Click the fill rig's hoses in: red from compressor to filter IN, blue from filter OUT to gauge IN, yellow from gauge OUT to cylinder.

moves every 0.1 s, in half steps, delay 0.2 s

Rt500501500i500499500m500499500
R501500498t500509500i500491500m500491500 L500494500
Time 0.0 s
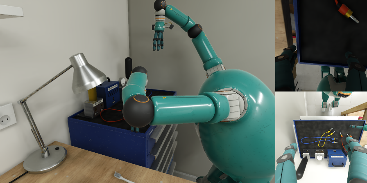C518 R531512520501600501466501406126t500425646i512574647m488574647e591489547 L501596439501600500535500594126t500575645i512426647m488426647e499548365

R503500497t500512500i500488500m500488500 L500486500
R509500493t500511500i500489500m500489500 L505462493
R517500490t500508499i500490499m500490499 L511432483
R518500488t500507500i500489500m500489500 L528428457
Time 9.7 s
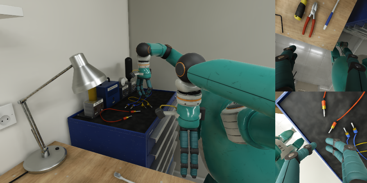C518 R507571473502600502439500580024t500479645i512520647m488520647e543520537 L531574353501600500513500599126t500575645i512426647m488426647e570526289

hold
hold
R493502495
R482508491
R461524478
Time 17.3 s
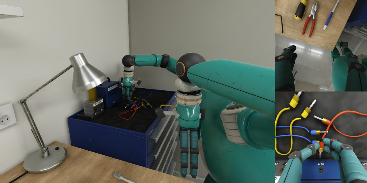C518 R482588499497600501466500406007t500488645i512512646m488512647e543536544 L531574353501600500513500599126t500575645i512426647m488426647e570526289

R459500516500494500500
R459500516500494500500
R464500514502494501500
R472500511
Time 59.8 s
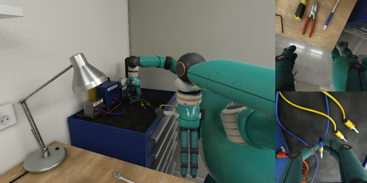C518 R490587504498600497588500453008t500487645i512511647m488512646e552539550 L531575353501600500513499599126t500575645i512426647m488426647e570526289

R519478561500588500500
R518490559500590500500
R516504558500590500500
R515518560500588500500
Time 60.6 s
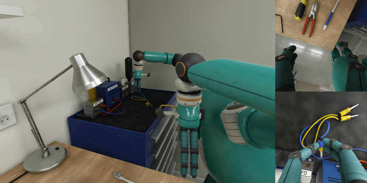C518 R496585529496600501483500401008t500487645i512511647m488512646e568536556 L531574353501600500513499599126t500575645i512426647m488426647e570525289

R490512509500518500500e493498497
R493504502e495492496
Re496498499
hold
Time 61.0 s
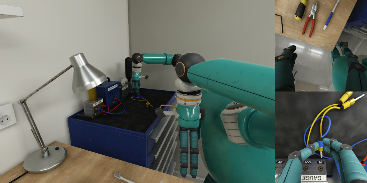C518 R494588532496600501467500406008t500487645i512511647m488512646e567536556 L531574353501600500513500599126t500575645i512426647m488426647e570525289

hold
hold
hold
hold
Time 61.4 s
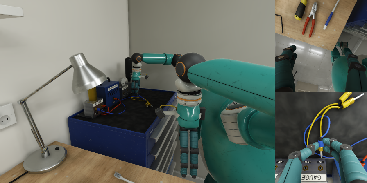C518 R494588532496600501467500406008t500487645i512511647m488512646e567537556 L531574353501600500513500599126t500575645i512426647m488426647e570525289

R489500506
R476500512500502500500
R464502516500504500500
R457502517500506500500
R461500517
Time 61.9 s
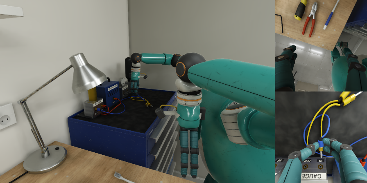C518 R490588533496600501466500406008t500487645i512511647m488512646e563538555 L531574353501600500513500599126t500575645i512426647m488426647e570525289

R469498514
R474498511
R477500510
R475500509
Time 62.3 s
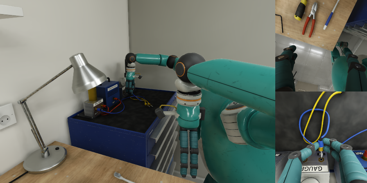C518 R482588537497600501464500407008t500487645i512511647m488512646e557539553 L531574353501600500513500599126t500575645i512426647m488426647e570525289

R472498511
R472498511
R473498509
R476498508
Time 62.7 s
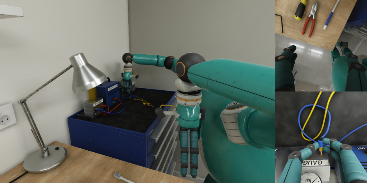C518 R477588539497600501464500407008t500487645i512511647m488512646e552540550 L531574353501600500513500599126t500575645i512426647m488426647e570525289

R477498508
hold
hold
R488498504
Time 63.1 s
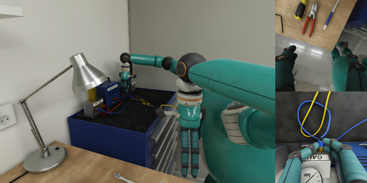C518 R475588540498600501464500407008t500487645i512512647m488512646e549541549 L531574353500600500513500599126t500575645i512426647m488426647e570525289

R488498504501502503500
hold
hold
R493498502
R500498500499500502500
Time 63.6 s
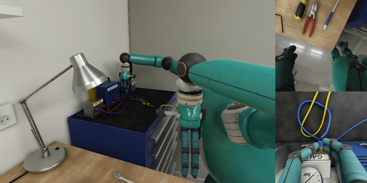C518 R475588540498600501464500407008t500487645i512511647m488512646e549541549 L531574353500600500513499599126t500575645i512426647m488426647e570525289

R501498498e504490501
R501498496500500500500
hold
R501498498
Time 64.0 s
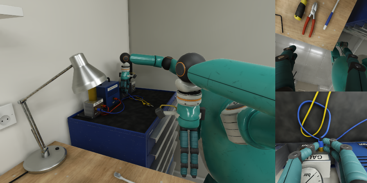C518 R475588540498600501464500407008t500487645i512511647m488512646e550540549 L531574353501600500513500599126t500575645i512426647m488426647e570526289

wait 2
Rt500513494i500489496m500490496
R498498499t500499500i500499500m500499500
Rt500499500i500501500m500502500
Rt500498500i500503500m500503500
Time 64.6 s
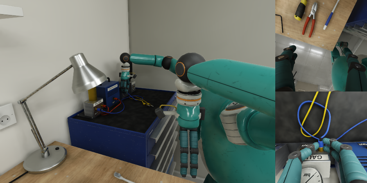C518 R475588540498600501464500407009t500486645i512512647m488512647e550540549 L531574353501600500513500599126t500575645i512426647m488426647e570526289

R500494500t500498500i500504500m500504500
R503486497t500495500i500507500m500508500
R516468491t500495500m500508500
R534456485500496500500
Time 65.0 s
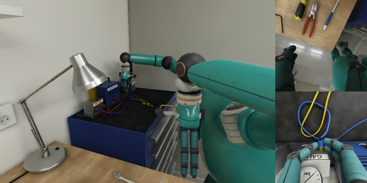C518 R475586540497600501464500407016t500483646i512516647m488516647e550539549 L531574353501600500513500599126t500575645i512426647m488426647e570526289

R552464477499470502500m500502500
R562482469499440502500
R553496469500418500500m500499500
R539500472500410500500
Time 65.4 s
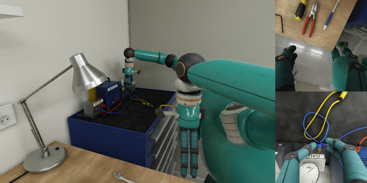C518 R485579535496600501485500401025t500479645i512520647m488521647e559536553 L531574353501600500513499599126t500575645i512426647m488426647e570526289

R529504475501406498500e523494507
R528504477501406498500
R528504479500406500500
R528508479500404500500
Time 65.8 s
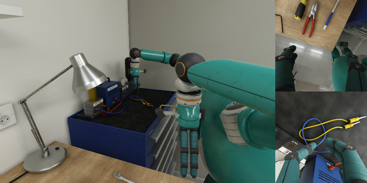C518 R493580529497600498558501419024t500479645i512520647m488520647e564535554 L531574353501600500513499599126t500575645i512426647m488426647e570525289

R527504476500404500500
R527504476501404498500
R528504477501406498500
R528506477501406498500
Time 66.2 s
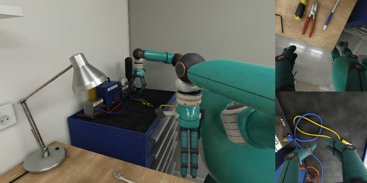C518 R499581524498600497595501468024t500479645i512520647m488520647e567536556 L531574353501600500513499599126t500575645i512426647m488426647e570525289

R530512473498406499500e514498503
R530518473498414499500e514498503
R523518481500442500500e510498502
R515514489500472500500
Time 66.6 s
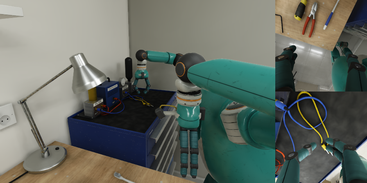C518 R505583519501600497594501535024t500479645i512520647m488520647e570536556 L531574353501600500513500599126t500575645i512426647m488426647e570525289

R507512492500486500500
R504510491501488498500e489532506
R506512491501488498500e483558510
R509514495501490498500e482570508 Le500500500
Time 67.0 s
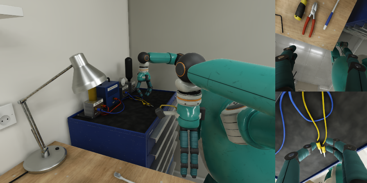C518 R507586516501600497587500550024t500479645i512520647m488520647e570538557 L531574353500600500513500599126t500575645i512426647m488426647e570525289

R507510492502488501500e479572505
R507510494500490500500e481576503
R508512497500494500500e488562502
R507512498500496500500e496538500
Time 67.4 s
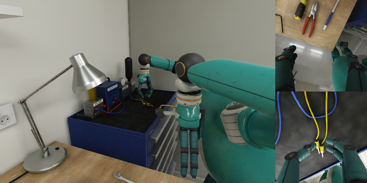C518 R509589515502600497582500557024t500479645i512520647m488520647e566554558 L531574353501600500513499599126t500575645i512426647m488426647e570525289

Re496516499
hold
hold
hold
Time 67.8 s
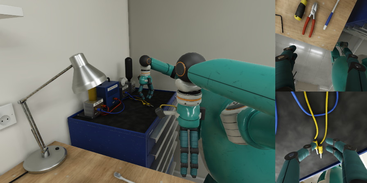C518 R510590515502600497581500558024t500479645i512520647m488520647e565559558 L531574353500600500513500599126t500575645i512426647m488426647e570525289

hold
R504506506500506500500
R506512511500510500500e523482507
R510518513500514500500e531474508
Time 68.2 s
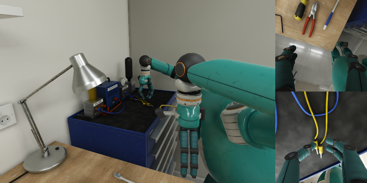C518 R510591516502600497583500556024t500479645i512520647m488520647e566558558 L531574353501600500513499599126t500575645i512426647m488426647e570525289

R513520511499514502500e534476507
R510522508499510502500e526488506
R505522504500506500500e514494503
R502518501e507502503
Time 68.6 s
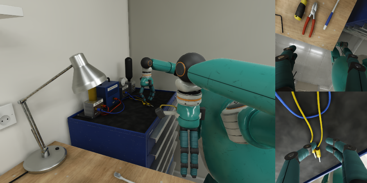C518 R513596518501600497587500549024t500479645i512520647m488520647e572554560 L531575353501600500513499599126t500575645i512426647m488426647e570525289

R500506500
R500506494
R499502491
R497500486
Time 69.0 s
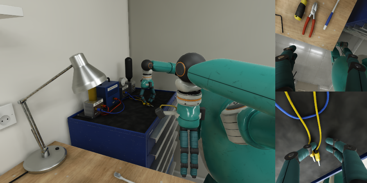C518 R513598517502600497588500548024t500479645i512520647m488520647e573555560 L531574353501600500513500599126t500575645i512426647m488426647e570525289

R495500481500498500500
R492500477
R492500477500496500500
R497500480500494500500
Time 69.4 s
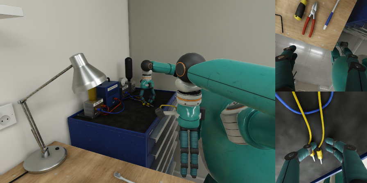C518 R512597514501600497587500549024t500479645i512520647m488520647e569557559 L531574353501600500513500599126t500575645i512426647m488426647e570525289

R503502482500494500500
R509502482500494500500
R511502483500494500500
R511502487
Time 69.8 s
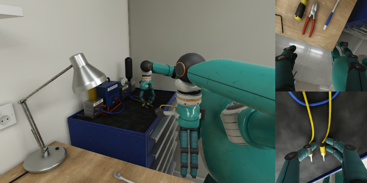C518 R512598509502600497585500553024t500479645i512520647m488520647e566559558 L531574353501600500513500599126t500575645i512426647m488426647e570525289

R508502490
hold
R501500496
hold
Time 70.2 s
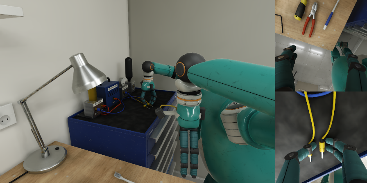C518 R514598507501600497584500554024t500479645i512520647m488520647e566559558 L531574353501600500513500599126t500575645i512426647m488426647e570525289

hold
hold
R503500499500502500500t500505500i500494500m500495500
R504500495500506500500
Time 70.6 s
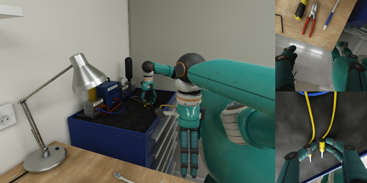C518 R514598507502600497584500554024t500479645i512520647m488520647e565559558 L531574353501600500513500599126t500575645i512426647m488426647e570525289

R503502497t500505500i500494500m500495500
R501504498t500505500i500494500m500495500
R500504500t500505500i500494500m500495500
Rt500502500i500497500m500495500
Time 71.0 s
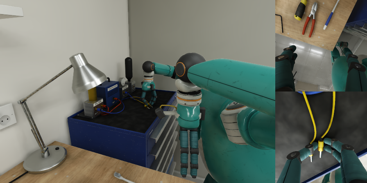C518 R514598506501600498586500552013t500484646i512514647m488515647e566559558 L531574353501600500513500599126t500575645i512426647m488426647e570525289

Ri500498499m500499499
Rt500511495i500491496m500493497
Rt500520490i500484493m500486494
Rt500526486i500479490m500480491
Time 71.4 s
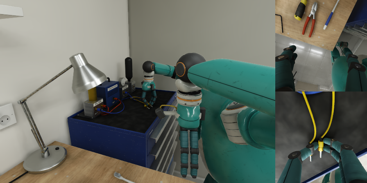C518 R514598506501600498586500552010t500486646i512513647m488513646e566559558 L531574353501600500513500599126t500575645i512426647m488426647e570525289

hold
R500500500
R500494500
R499486502t500521489i500481492m500483492
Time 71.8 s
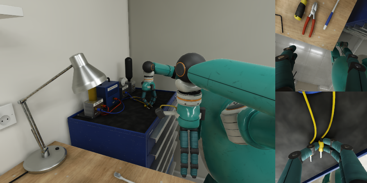C518 R514598506501600497585500552008t500488645i512512646m488512646e566559558 L531574353501600500513500599126t500575645i512426647m488426647e570525289

R499460502500502500500t500516492i500485494m500487494e502468501
R498440506500510500500e503450499
R495438519500538500500e509454499
R490452537498568499500t500517492e520470504
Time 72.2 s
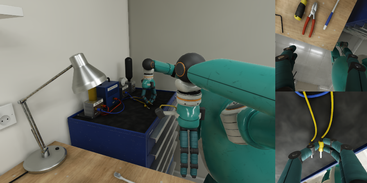C518 R514590507501600497587500549008t500487645i512512646m488512646e566553558 L531574353501600500513500599126t500575645i512426647m488426647e570525289

R487466544497582501500e525472503
R486476546500586500500
R486482546502586501500
R487486544502586501500
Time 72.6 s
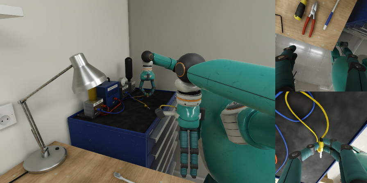C518 R512582516500600496600500495008t500487645i512512646m488512646e570547559 L531574353501600500513500599126t500575645i512426647m488426647e570525289

R487492544500586500500
R484496545499586502500
R484502545501586503500
R486506546502586501500
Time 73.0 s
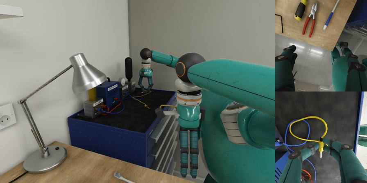C518 R508580525497600497577500437008t500487645i512512646m488512646e574544559 L531574353501600500513499599126t500575645i512426647m488426647e570525289

R486510546500586500500
R486514546500586500500
R485518544500584500500
R484518541500580500500
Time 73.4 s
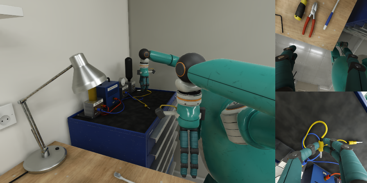C518 R505582535496600499524500403008t500487645i512512646m488512646e576543559 L531574353501600500513499599126t500575645i512426647m488426647e570525289

R480520535501570503500
R476520527501554503500
R480514518500532500500
R486508507500516500500
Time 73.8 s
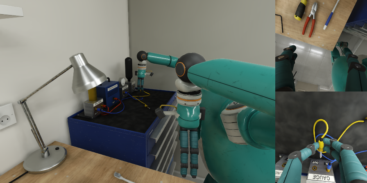C518 R501587543496600501473500404008t500487645i512512646m488512646e575545559 L531574353501600500513500599126t500575645i512426647m488426647e570525289

R493504502
hold
hold
hold
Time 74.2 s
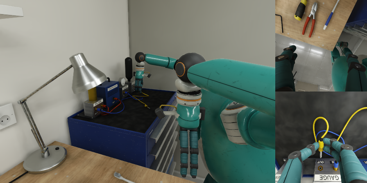C518 R499588544496600501466500406008t500487645i512512646m488512646e573546559 L531574353501600500513500599126t500575645i512426647m488426647e570525289

hold
R490500505e489502500
R479500511e478506496
R468500515500498500500
R463500518500496500500
R466502516500496500500
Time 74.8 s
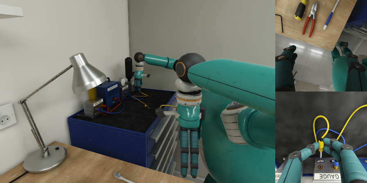C518 R495588546496600501467500406008t500487645i512512646m488512646e569548558 L531574353501600500513500599126t500575645i512426647m488426647e570525289

R471500514500496500500
R477500510
R477498508
R477498508
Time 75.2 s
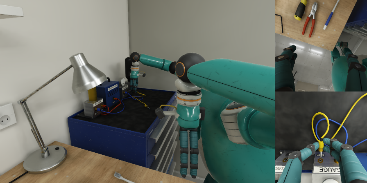C518 R489588549496600501470500405008t500487645i512512646m488512646e562551557 L531574353501600500513500599126t500575645i512426647m488426647e570525289

R477500508
R474500511i500484493m500485493
R466500515t500521489i500482492m500484493
R469504514i500487494m500487494
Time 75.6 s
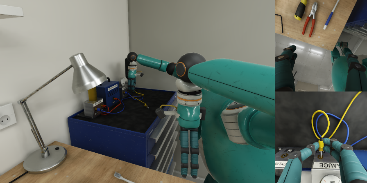C518 R486588550497600501470500405007t500488645i512512646m488512646e558552555 L532574353500600500513499599126t500575645i512426647m488426647e570525289

R477500508t500512493i500490495m500490496
R487498506t500493505i500504504m500505504
Rt500494505i500502504m500503504
R493500502t500496504m500501503
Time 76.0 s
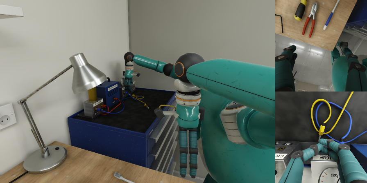C518 R480588553497600501470500405000t500498640i512503643m488503643e553553553 L531574353501600500513500599126t500575645i512426647m488426647e570525289

Rt500500502i500499501m500499502
R497502501500500500500t500505498i500495498m500498499
Rt500515492i500487494m500490495
Rt500523486i500480490m500483491
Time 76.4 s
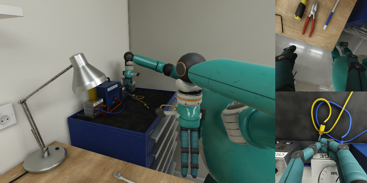C518 R480587552497600501470500405000t500493645i512505647m488504646e553553553 L531574353500600500513499599126t500575645i512426647m488426647e570525289

Rt500522486i500481490m500483491
Rt500520488
R499502502500500500500t500515491i500487493m500488494
Rt500508495i500492496m500492497
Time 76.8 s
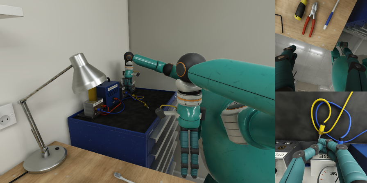C518 R480588552497600501470500404000t500498643i512501645m488502645e553553553 L531574353501600500513499599126t500575645i512426647m488426647e570525289

Rt500502498i500497498m500497499
Rt500496501i500502501m500502501
R500500500500500500500m500502501
Rm500502501
Ri500501500
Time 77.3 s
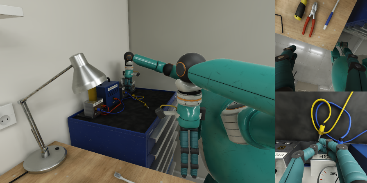C518 R480587552497600501470500404000t500494644i512503646m488503645e553553553 L531574353501600500513500599126t500575645i512426647m488426647e570525289

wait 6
Rt500498501i500502501m500503501
R497502503500502500500t500491501i500510501m500510501
Rt500484502i500516501m500517502
Rt500484501i500518500m500517501
Ri500512500m500517501
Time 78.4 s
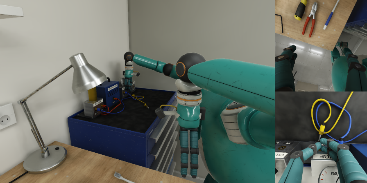C518 R480588553497600501470500405005t500487645i512510647m488508645e553553553 L531574353501600500513500599126t500575645i512426647m488426647e570525289

Rm500514501
Rm500511501
hold
hold
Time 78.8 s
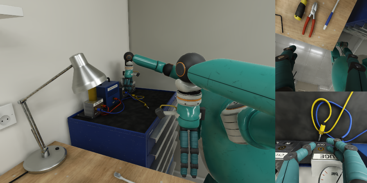C518 R480588553497600501470500405030t500477645i512522647m488524646e553553553 L531574353501600500513500599126t500575645i512426647m488426647e570525289

hold
Rt500501500m500501500
hold
Rm500499500
hold
R500496500m500498501
R502490501
R512476496m500497500e511476504
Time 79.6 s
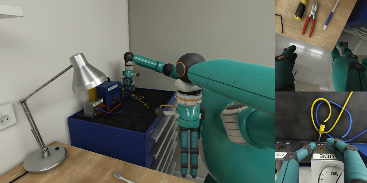C518 R480588553497600501470500405030t500477645i512522647m488525646e553553553 L531574353501600500513500599126t500575645i512426647m488426647e570525289

R529458488e530462510
R547460469500480500500e544460515
R557478447500448500500e553472519
R554496435500422500500e547484516 Le502498501
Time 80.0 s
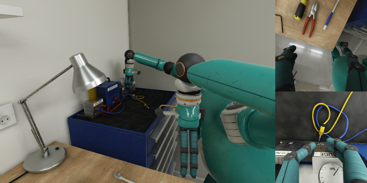C518 R484581551496600501471500404028t500477645i512522647m488523647e558546555 L531574353501600500513500599126t500575645i512426647m488426647e570525289

R541502434500408500500
R529500436498402499500
R526510435499402497500
R523506436499402497500
